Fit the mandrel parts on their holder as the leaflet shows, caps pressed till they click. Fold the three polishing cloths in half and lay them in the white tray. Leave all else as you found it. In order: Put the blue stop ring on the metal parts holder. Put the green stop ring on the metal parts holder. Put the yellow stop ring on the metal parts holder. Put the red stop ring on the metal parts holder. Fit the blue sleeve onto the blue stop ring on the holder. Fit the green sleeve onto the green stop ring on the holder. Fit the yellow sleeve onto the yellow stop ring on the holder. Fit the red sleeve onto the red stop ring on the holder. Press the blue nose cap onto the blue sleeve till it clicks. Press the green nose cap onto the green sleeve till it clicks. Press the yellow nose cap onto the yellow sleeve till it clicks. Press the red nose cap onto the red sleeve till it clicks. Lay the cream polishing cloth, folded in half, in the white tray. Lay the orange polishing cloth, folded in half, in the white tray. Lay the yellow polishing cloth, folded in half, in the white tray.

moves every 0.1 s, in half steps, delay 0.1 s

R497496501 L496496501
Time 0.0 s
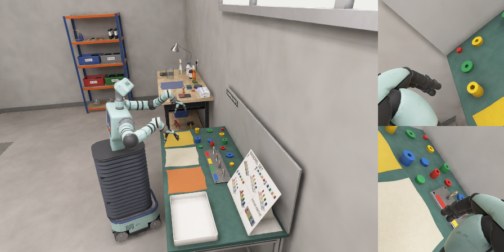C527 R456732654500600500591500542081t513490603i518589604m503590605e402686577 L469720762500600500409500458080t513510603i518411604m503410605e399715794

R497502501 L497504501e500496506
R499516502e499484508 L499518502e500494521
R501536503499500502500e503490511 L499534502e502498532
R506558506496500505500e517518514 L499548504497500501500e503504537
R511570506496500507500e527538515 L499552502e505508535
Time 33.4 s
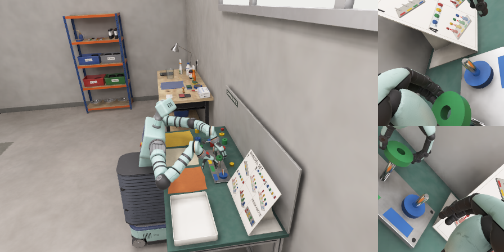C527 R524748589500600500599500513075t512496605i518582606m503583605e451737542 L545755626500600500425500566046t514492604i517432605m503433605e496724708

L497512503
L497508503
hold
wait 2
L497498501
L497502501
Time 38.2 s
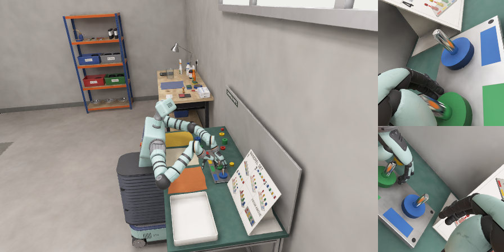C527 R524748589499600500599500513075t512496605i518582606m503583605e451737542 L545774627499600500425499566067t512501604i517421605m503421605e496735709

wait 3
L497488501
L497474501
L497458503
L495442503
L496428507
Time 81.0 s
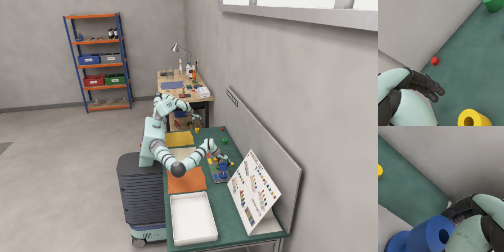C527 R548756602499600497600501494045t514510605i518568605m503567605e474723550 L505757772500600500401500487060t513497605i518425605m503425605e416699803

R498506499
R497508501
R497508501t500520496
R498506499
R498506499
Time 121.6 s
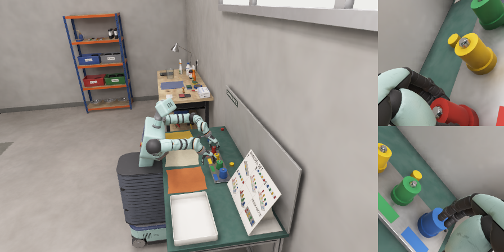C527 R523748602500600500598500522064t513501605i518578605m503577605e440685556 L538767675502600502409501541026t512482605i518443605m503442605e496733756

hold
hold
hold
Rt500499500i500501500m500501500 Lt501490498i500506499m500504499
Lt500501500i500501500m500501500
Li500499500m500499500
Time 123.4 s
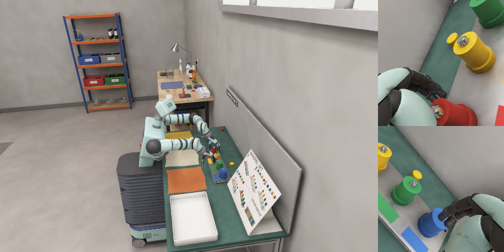C527 R523748602500600500598500522066t513500605i518578605m503578605e440685556 L538768675502600502409501541048t513492605i518431605m504430605e496734756

L497476501
L497458503
L499442504
L499442515500496500500
L502454534500488500500
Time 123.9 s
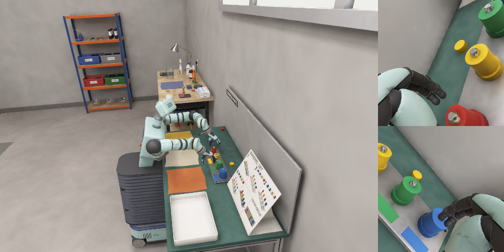C527 R523748602500600500598500522066t513500605i518578605m503578605e440685556 L538758676502600502409501540048t513491605i517430605m504430605e497729756

L503468556498482499500
L504484573498476499500
L505492582499472502500
L506494584499472502500
L505496582500472500500
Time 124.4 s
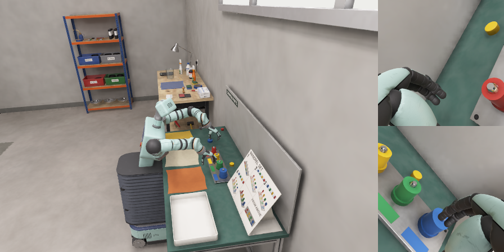C527 R523748602500600500598500522066t513500605i518578605m503578605e440685556 L540753693501600501402501521048t513491605i517430605m504430605e492722766

L505496582500472500500
Re509514490 L504494564500478500500
Re512524483 L500496532
Re512526481
R498498506500498500500 L499496515500494500500
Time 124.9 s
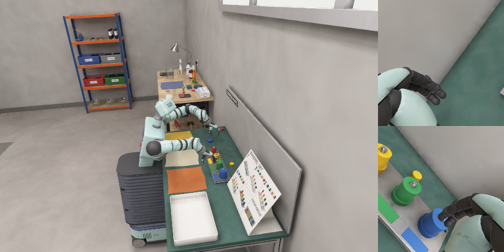C527 R523748602500600501598499522066t513500605i518578605m503578605e441687554 L541752709501600501400501503048t513491605i517430605m504430605e486720776

R498498520500496500500 L504496547499484502500
R497498537500494500500 L505496575499476502500
R495496555498492499500 L506498584500472500500e472504533
R495498568498490499500 L508498580500472500500
R498500577502488501500 L509498576500472500500
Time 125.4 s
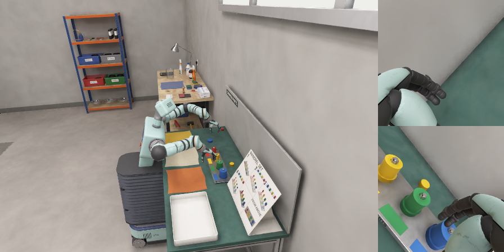C527 R523748612500600499596500527066t513500605i518578605m503578605e448693551 L543752724500600500401500484048t513491605i517430605m504430605e481720783

R499500580502488501500 L509500575500472500500
R499498582500488500500 L513502571500472500500
R496496589498486499500 L511502571500472500500
R496496591498486499500 L510502573500472500500
R494498589501486498500 L510504573500474500500
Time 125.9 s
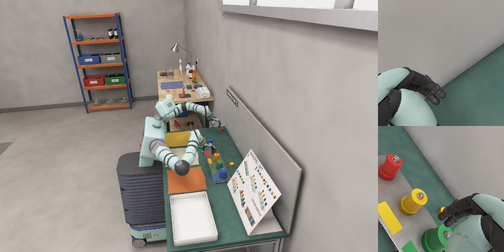C527 R523749634500600500592500538066t513500605i518578605m503578605e480722553 L547753744500600499409500459048t513491605i517430605m504430605e475719789

R496500585501486498500 L511504571503472499500
R498500584500486500500 L512504567503472499500
R500498584500486500500 L514504568500472500500
R499498586502486501500 L514504568500472500500
R499500586502486501500e549522581 L512504567501472498500
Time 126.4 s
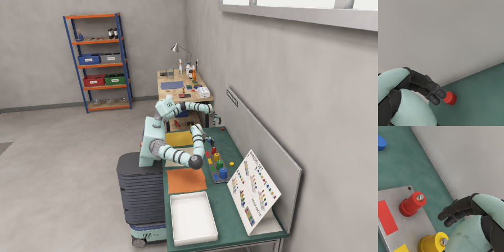C527 R524749658500600499586500550066t513500605i518578605m503578605e501726573 L551755764499600499423499436048t513491605i517430605m504430605e471719792

R500502584503488499500e542524579 L511504564503474499500
R503502583503488499500e534520578 L509504556502478501500
R504502583501490498500e528516581 L507500544501482498500
R504504583500490500500e522518581 L504500533501486498500
R505502582502490501500e517520577 L501500521502492501500
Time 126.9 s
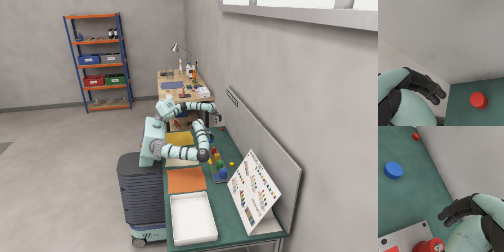C527 R525750682500600499580501559066t513500605i518578605m503578605e512729595 L555757779500600499438500421048t513491605i517430605m504430605e471720792

R507504582503490499500 L500498506502496501500
R508506580503488499500
R508504580503488499500 L499494497
R510504581504490499500
R510506581504490499500
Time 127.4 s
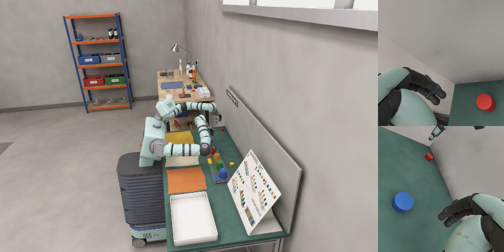C527 R528752705500600498574501568066t513500605i518578605m503578605e515731617 L555758781500600500441500420048t513491605i517430605m504430605e472720792

R510508579503490499500
R510512579503488499500
R509520568503490499500
R509534545
R508542526
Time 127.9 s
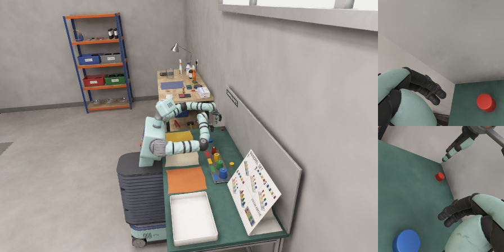C527 R530757727500600498567501574066t513500605i518578605m503578605e513734637 L555758782500600500441500420048t513491605i517430605m504430605e472720792

R507536511
R503524503
R500510500502500501500
R499500497
hold
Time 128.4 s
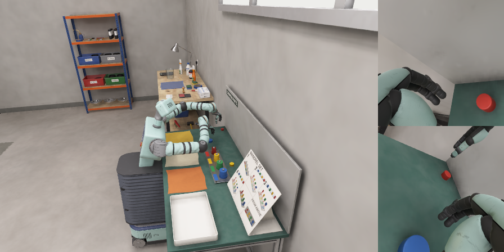C527 R532764730500600500567500574066t513500605i518578605m503578605e511739640 L555757781500600500440500420048t513491605i517430605m504430605e472720792

hold
hold
hold
R499496496 L498496493
hold
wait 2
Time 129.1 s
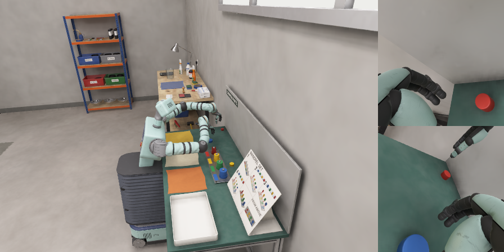C527 R532764729500600500567500574066t513500605i518578605m503578605e511739640 L555758781500600500440500420048t513491605i517430605m504430605e472720792

R499502497 L499496497
R499510496
R499516496
R499520496
R499526496
R499532496
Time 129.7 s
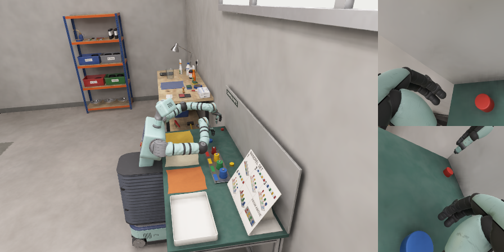C527 R532768729500600500567500574066t513500605i518578605m503578605e511741639 L556758781500600500440500420048t513491605i517430605m504430605e472720792

R497530495
R497524497
R499516497
R499510497
hold
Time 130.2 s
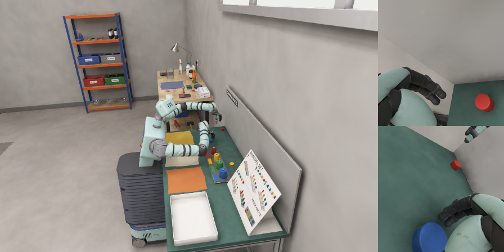C527 R533776729500600500567500574066t513500605i518578605m503578605e510746638 L556758781500600500440500420048t513491605i517430605m504430605e472720792

hold
R498498499
hold
Rt500502500i500496500m500497500
Rt500505500i500494500m500495500
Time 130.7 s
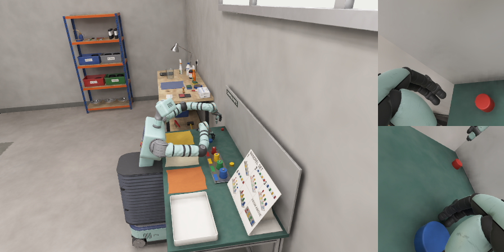C527 R533777729500600500567500574066t513500605i518578605m503578605e510747638 L556758781500600500441500420048t513491605i517430605m504430605e472720792

Ri500494500m500495500
Rt500504500i500494500m500495500
Rt500504500i500494500m500495500
Rt500504500i500494500m500495500
Rt500504500i500495500m500495500
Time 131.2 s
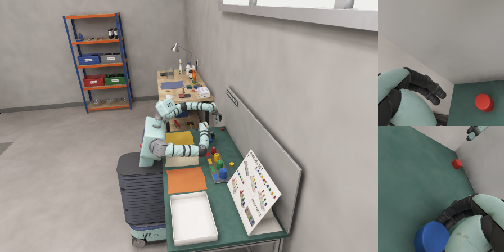C527 R533777729500600500567500574052t513506605i518569605m503571605e510747638 L556758781500600500440500420048t513491605i517430605m504430605e472720792

Rt500504500i500495500m500495500
Rt500504500i500495500m500495500
Rt500504500i500495500m500495500
Rt500499500i500501500m500495500
Rm500495500
Rt500507499i500496499m500499499
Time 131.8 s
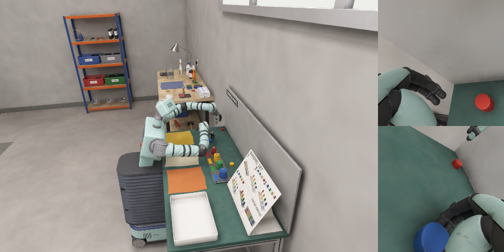C527 R533777729500600500567500574042t513509605i518564605m503563605e510747638 L556758781500600500440500420048t513491605i517430605m504430605e472720792

Rt501520497i500488498m500496498
Rt502531493i499481496m500493497
Rt502531492i499481495m500490497
Rt502531492i499480495m501489497
Rm501488497
